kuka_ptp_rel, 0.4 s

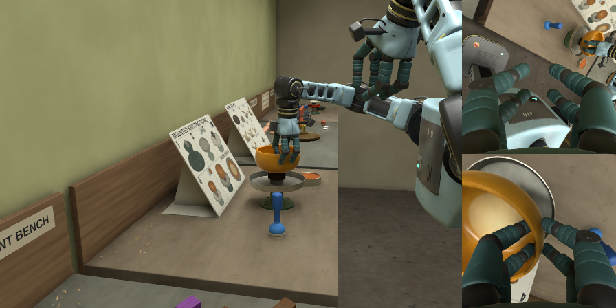R joints 105 61 -91 107 -83 99 108, 457 -274 173, 4 -5 -100, -47 88 -6, 3, tips 18 -10 130, 19 9 130, -19 9 131, -19 -10 131. L joints 130 63 -59 121 -42 98 20, 264 146 423, 27 -46 -85, 42 -74 53, 22, tips 18 19 131, 19 -19 132, -19 -19 131, -19 19 131. Torso joints 672. Camera 353 933 482, 22 -95 -23, -98 -22 -2

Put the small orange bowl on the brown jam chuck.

R: PTP_REL {A1 4.44, A2 -1.16, A3 -0.87, A4 -2.32, A5 2.88, A6 2.39, A7 -1.05}
R: GRIP(39.4)
R: SET_thumb({thumb_x 0.0, thumb_y -19.8, thumb_z 0.6})
R: SET_index({index_x 0.0, index_y 18.9, index_z 0.4})
R: SET_middle({middle_x 0.0, middle_y 21.0, middle_z 0.5})
R: SET_ring({ring_x 0.0, ring_y -18.0, ring_z 0.4})
L: PTP_REL {A1 0.04, A2 -0.08, A3 -0.01, A4 -0.16, A5 -0.01, A6 0.08, A7 -0.02}
